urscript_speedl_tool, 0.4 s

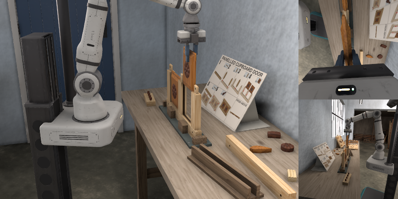R 170 386 1616, 0 100 0, 97 0 23, 22. Base. Camera 739, -1 33 94, 100 2 0

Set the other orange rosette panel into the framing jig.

speedl(in_tool([0.000, 0.001, 0.033, 0.00, 0.00, 0.00]), a=5)
rq_move(255)
set_base([0.000, 0.000, 0.000])
